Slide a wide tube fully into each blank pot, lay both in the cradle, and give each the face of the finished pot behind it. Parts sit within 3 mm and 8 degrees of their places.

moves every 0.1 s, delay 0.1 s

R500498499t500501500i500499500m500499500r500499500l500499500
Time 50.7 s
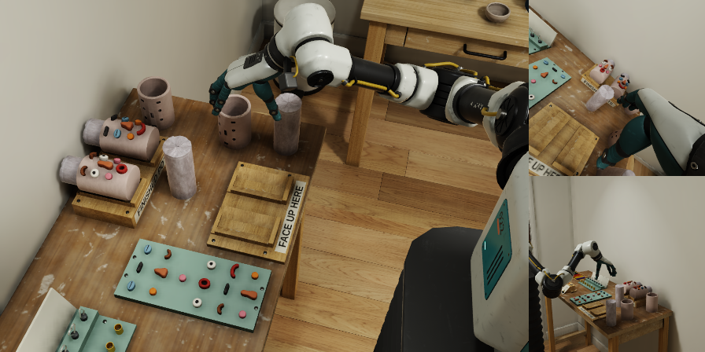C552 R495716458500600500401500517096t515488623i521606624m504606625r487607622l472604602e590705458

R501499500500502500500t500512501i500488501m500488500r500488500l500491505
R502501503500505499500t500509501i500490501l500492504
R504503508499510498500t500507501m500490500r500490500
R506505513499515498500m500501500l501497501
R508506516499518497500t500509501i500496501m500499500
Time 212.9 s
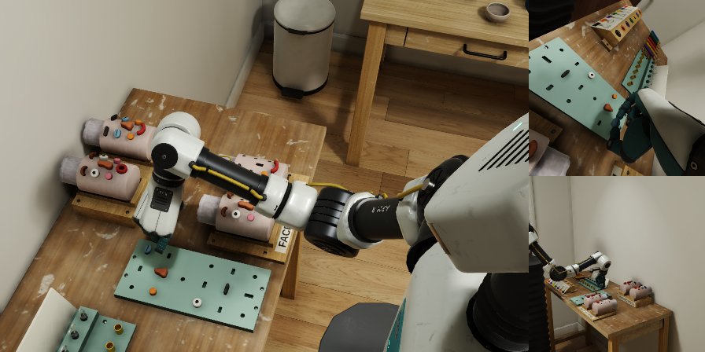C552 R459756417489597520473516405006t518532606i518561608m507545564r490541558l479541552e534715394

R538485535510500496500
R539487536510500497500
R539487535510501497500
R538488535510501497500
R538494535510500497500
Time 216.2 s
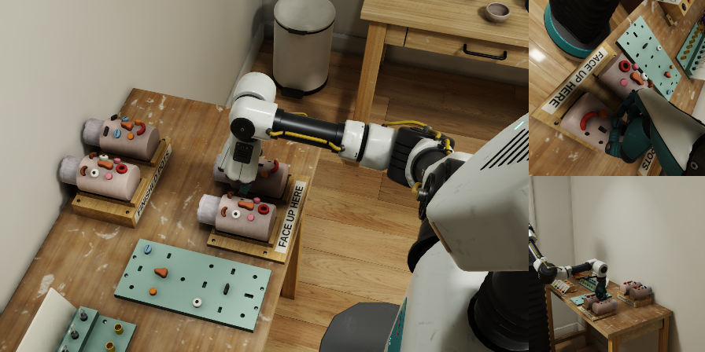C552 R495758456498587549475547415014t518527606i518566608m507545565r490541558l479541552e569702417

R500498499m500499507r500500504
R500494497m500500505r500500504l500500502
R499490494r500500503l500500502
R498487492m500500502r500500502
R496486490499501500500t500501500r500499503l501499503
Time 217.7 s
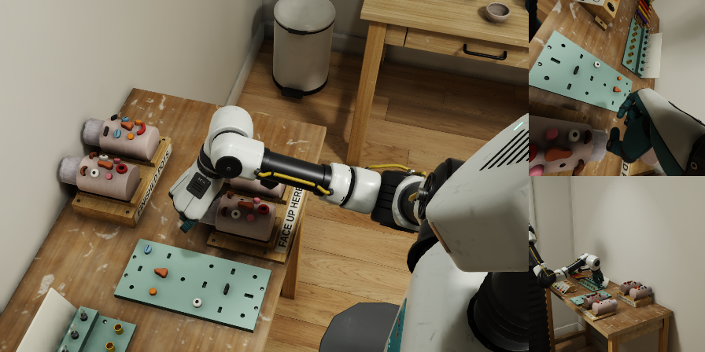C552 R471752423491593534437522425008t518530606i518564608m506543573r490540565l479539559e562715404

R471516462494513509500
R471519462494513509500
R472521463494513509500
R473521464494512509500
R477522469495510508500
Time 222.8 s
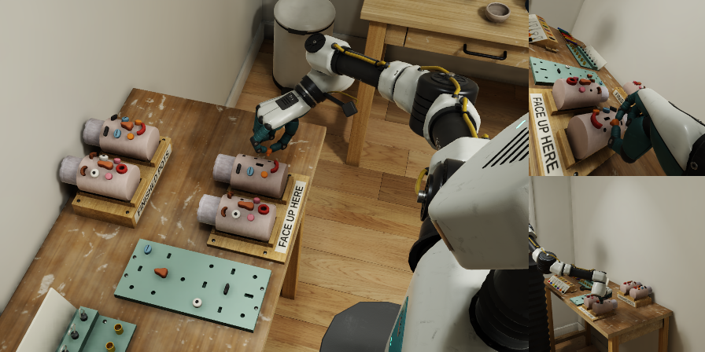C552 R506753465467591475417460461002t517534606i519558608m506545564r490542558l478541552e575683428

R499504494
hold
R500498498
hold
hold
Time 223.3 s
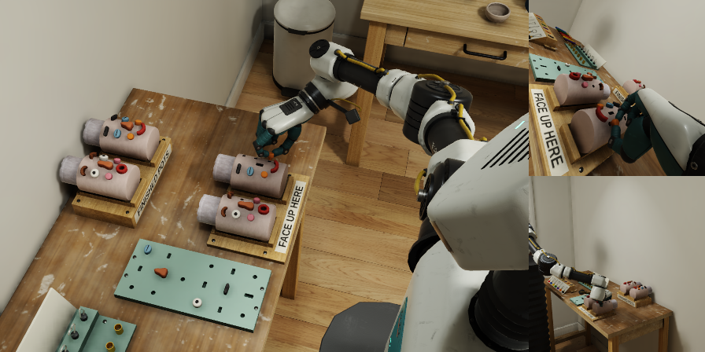C552 R506756465466590475417458462002t517534606i519558608m506545564r490542558l478541552e574686427

R499499498501501500500
R498501497502501501500
R498502496
R499501496
R500500497
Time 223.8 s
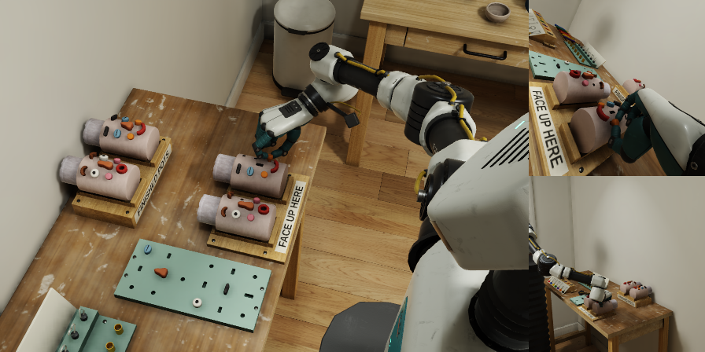C552 R505758464465591477417458462002t517534606i519558608m506545564r490542558l478541552e574686426

hold
hold
Rt501504498r499501499
hold
hold
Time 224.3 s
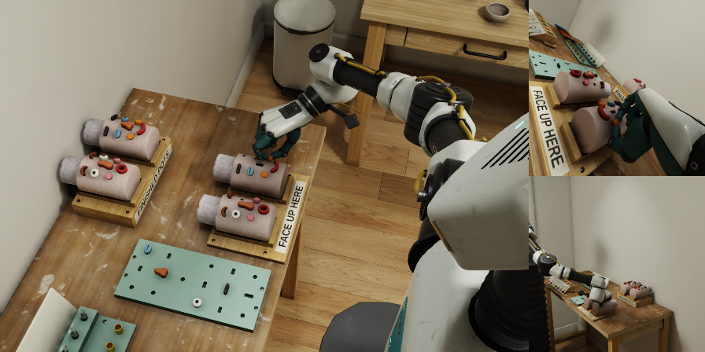C552 R505758464465591477417458462002t517534606i519558608m506545564r490542557l478541552e574686426

R499498497
R499497497
R500497497
hold
hold
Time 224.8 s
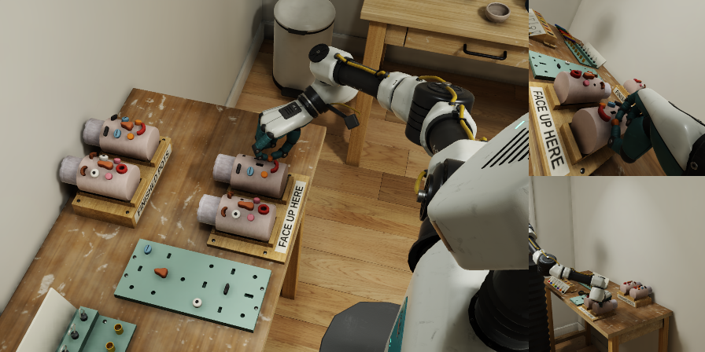C552 R505758464465591477417458462002t518534606i519558608m506545564r490543557l478541552e575686426

hold
R499498498
R499499497
R500499497
R501499498t501503499i500497499
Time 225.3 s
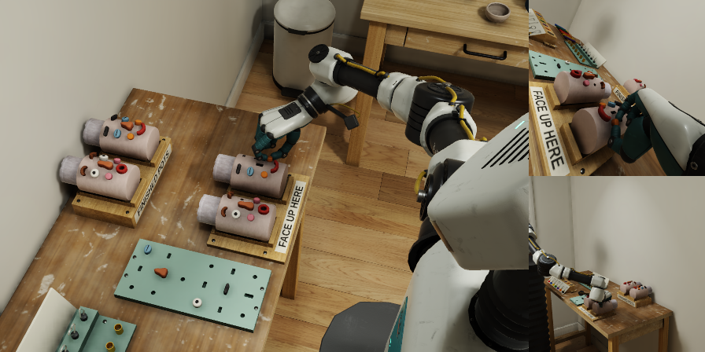C552 R505758464465591477417458462002t518534606i519558608m506545564r490543557l478541552e575686426

Rt500501500i500499500
Rt500499500i500501500
Rt500497500i500503499
Rt500496499i500504499
Rt500497500
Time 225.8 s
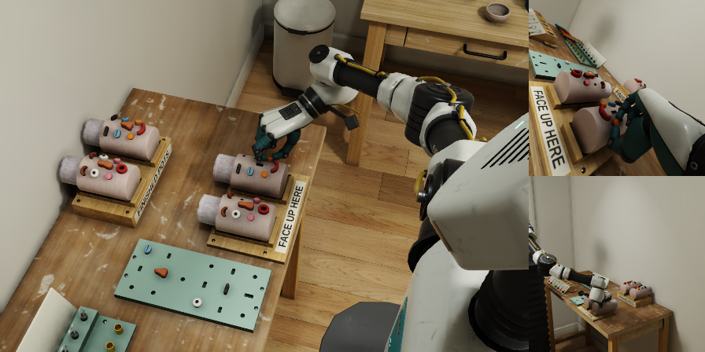C552 R505758464465591477417458462006t518532606i518561608m506545564r490543557l478541552e574686426

Rt500499500i500502500m500499504r500500502l500500502
Rm500500506r500500504l500500503
R500497498i499501500m500500506r500500504l500499503
R501493500m500500506r500498505l501497504
R501489502l501498503
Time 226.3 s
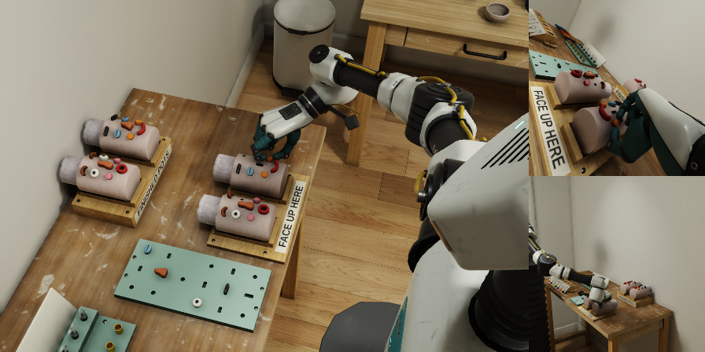C552 R505758464465591477417458462009t518530606i518564608m506544570r490542561l478540555e574686426

R501487503500500499500m500500502r500498503l501499503
R501486502500500498500t500502500i500499500m500500501r500500503l500500502
R498484495500499493500i500497499r500500501
R495483486499498489500t500503500i501497500m500500501r500500501
R492484477499498485500t500501499i500498499m499500500r500500499
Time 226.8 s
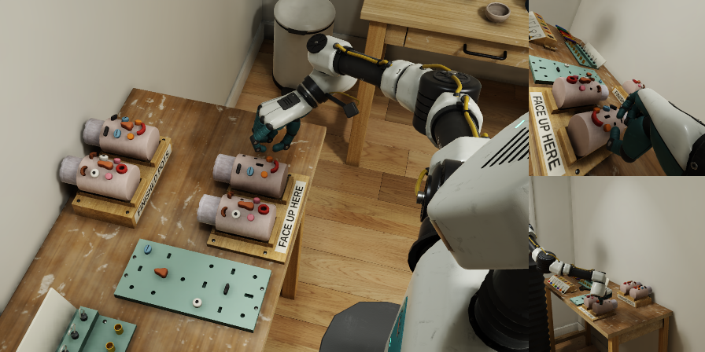C552 R505752464471593476415463462006t518531606i518563607m506544574r490540566l478539559e577681428

R490487472499498482500t500501500i500499500m500500501r500500501
R488489470499497481500i500498500m500500499r501500500
R488489470498497481500i500499501m500500501r500500501
R488490470499498482500t500501499i500498499m500500499r500500499
R488492467500500483500t500501500i500500501m500500501r499500500
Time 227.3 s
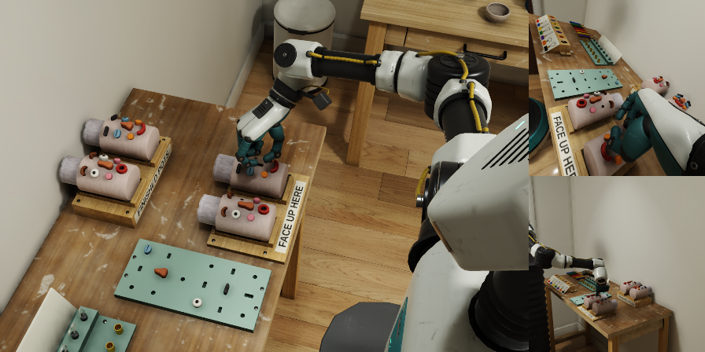C552 R501747450503596473410491458004t518533606i518561608m506543574r490540566l478539559e579674430

R487497461504503486500i500501500r500500501
R487503456508507489500t500500501i500501500r500500501
R487507453510510492500
R487509451511511494500i500499500
R488511455510512498500
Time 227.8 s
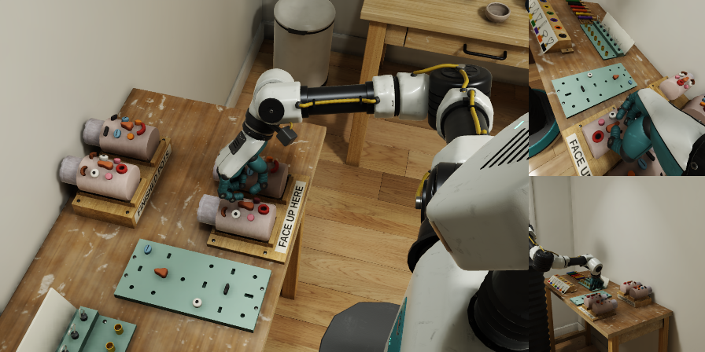C552 R495748429522596482407515468004t518534606i518561608m506543574r490540566l478539559e581678428

R488513460509514501500
R490516466508515505500
R492517471507516508500
R494518473507516509500
R494519473507516509500
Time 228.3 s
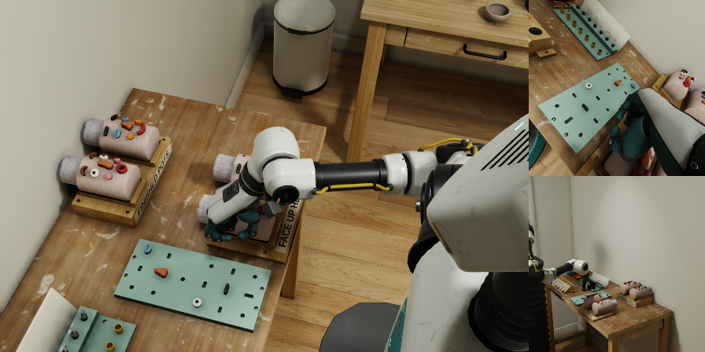C552 R490756411512599491401512496003t518534607i518561608m506543574r490540566l478539559e587704410

R493519472506516509500
R493519472506515509500
R494520476506513508500
R495522480505511506500
R497520488503507503500
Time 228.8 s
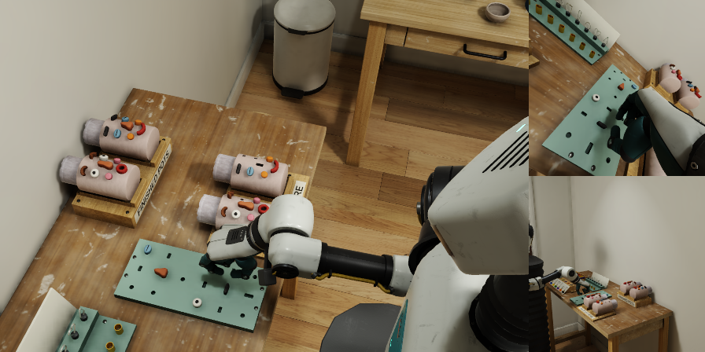C552 R486767398495600500403495522003t518534607i518561608m506543574r490540566l478539559e587726371

R499515494
R499508499501501500500
hold
R499499499
hold
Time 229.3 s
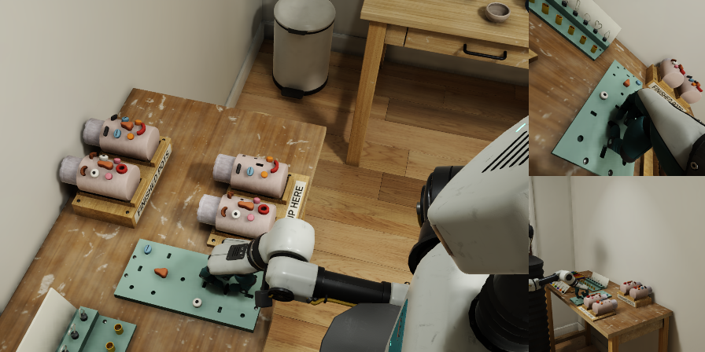C552 R486773396494600502404493527003t518534607i518561608m506543574r490540566l478539559e586728360

hold
hold
R499499500
R498500501
hold
hold
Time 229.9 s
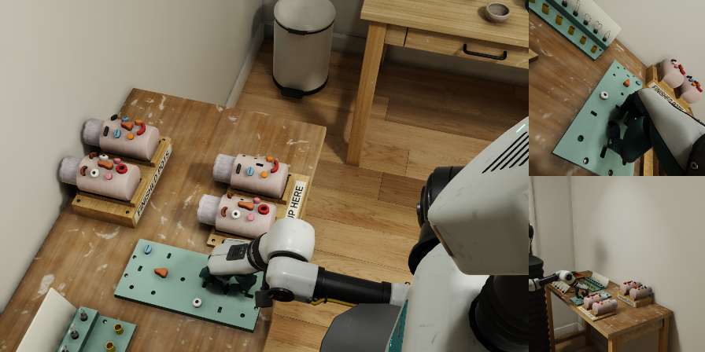C552 R486773396494600502404493527003t518534607i518561608m506543574r490540566l478539559e586728360

hold
R499503500
R499507500500499500500
R499507500
R499504499
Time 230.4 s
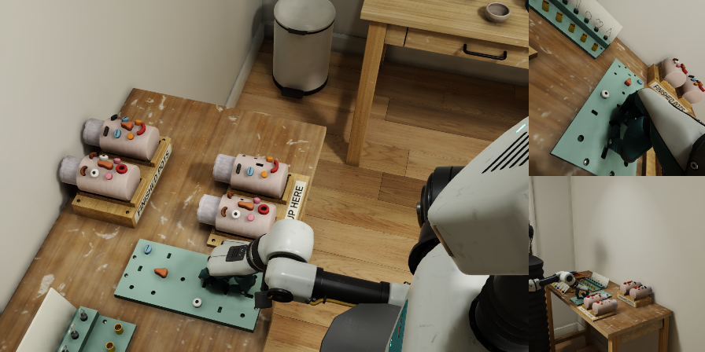C552 R485775396494600502404493526003t518534607i518561608m506543574r490540566l478539559e586728360

hold
hold
Rt500504500i501495500
hold
Ri500495500
Rt500499500
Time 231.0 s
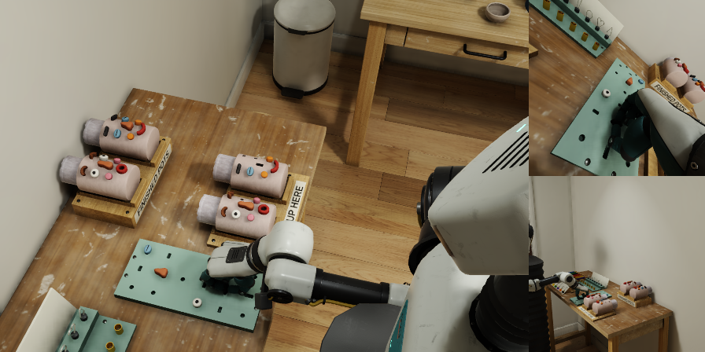C552 R485776396494600502404493526000t518536606i519557608m506543574r490540566l478539559e585728360

Rt500499499i500498499m500500499r500500499
Rt501501498i501497497m500500497r500500497l501501498
Ri501497498m500500497l501501497
Rt500504499i500497499m500500497r500500497
Rm500500497r500500497l501500498
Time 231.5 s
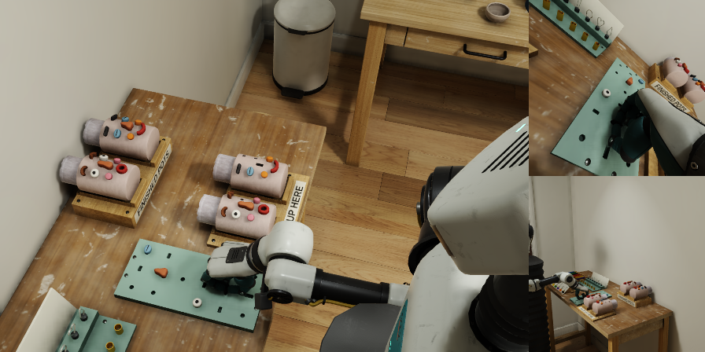C552 R485776396494600502404493526000t518536605i519555607m506543572r490540564l479539557e585728360

R499495499m500500497r500500497l500500498
R499491500i501496499m500500497r500500497l500500498
R499488501m500500497r500500497l500501498
R497486503499499500500i501496498m500500497r500501498l500501498
R491481514496497498500
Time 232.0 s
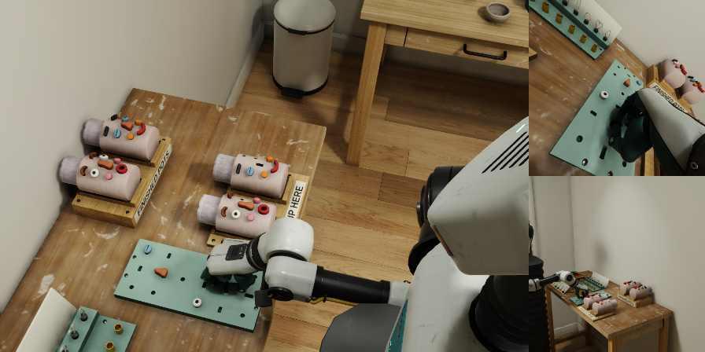C552 R485773396493600502404493526000t517537606i519554608m506543567r490540560l479540554e586728361

R484476527493495496500m500501498r500501499l500501499
R477474539491493494500
R474476546489493493500
R474477548489493493500r500501499
R478477548489494494500
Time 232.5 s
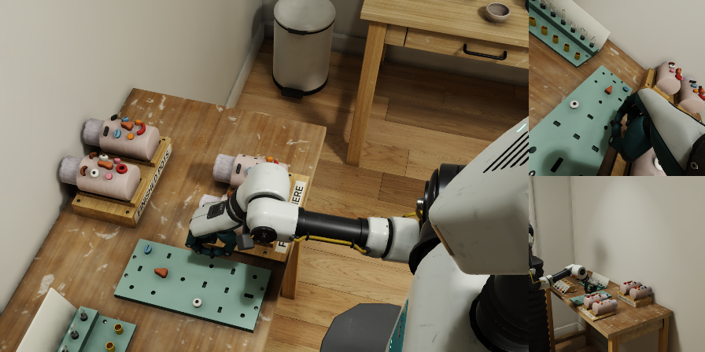C552 R477762411502599489402503517000t517536606i519554608m506544564r490541558l478541552e577721391

R487479550488497496500
R498483552488501498500
R506485554488504500500
R511487554488506502500
R520492550490508505500
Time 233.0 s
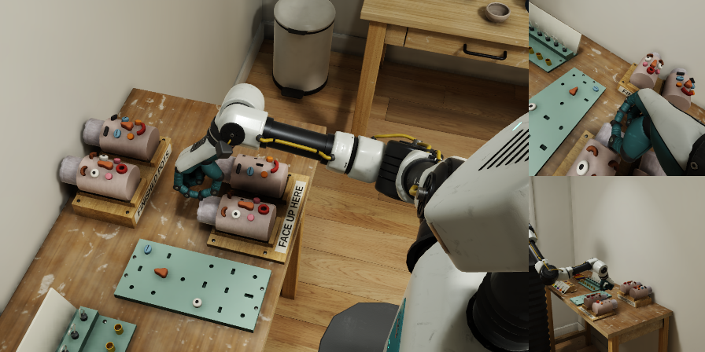C552 R473753438508594468402513512000t517536606i519554608m506544564r490542558l478541552e564704415

R530497546492511508500
R538501542494512510500
R539502540495513511500
R533505532496511510500
R525508522497509508500
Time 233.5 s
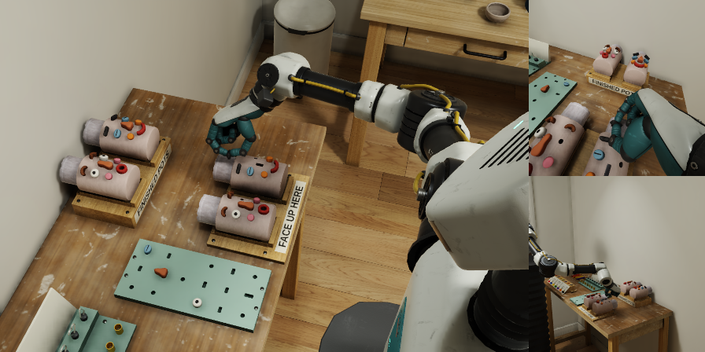C552 R487752463488589455404502529000t517536606i519554608m506544564r490542558l478541552e573688426

R512510507498505504500
R503508498
R499504495
hold
hold
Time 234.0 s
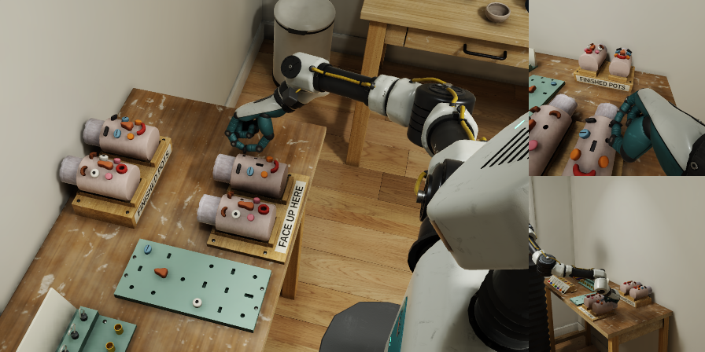C552 R493757468478586454407496537000t517536606i519554608m506544564r490542558l478541552e575687426

hold
hold
hold
R500498497
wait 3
R500498498500502501500
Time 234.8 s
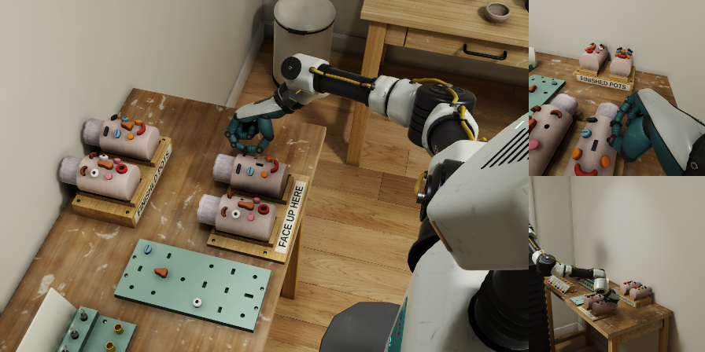C552 R493757468478586454407496537000t517536606i519554608m506544564r490542558l478541552e576687426

R500499498499503502500
R500500497499503501500
R500502497500503501500
R499501496
R499500497
